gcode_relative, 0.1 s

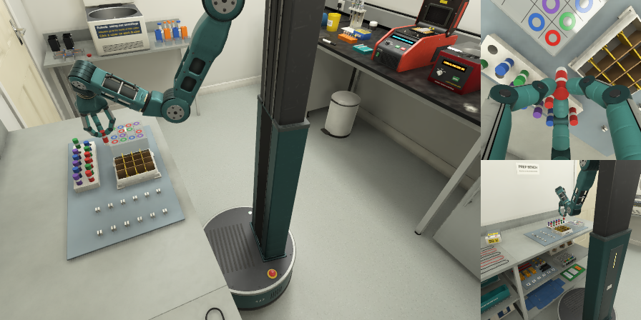R 505 -106 143, 1 -1 -100, -40 92 -1, 13, tips 0 -15 152, 13 8 152, -12 7 152. Base. Camera 238 793 705, -19 -73 -65, -97 25 0

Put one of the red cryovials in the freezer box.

G91 G1 X-16.3 Y16.6 Z-1.4 A0.1 B0.1 C1.5 S0.4
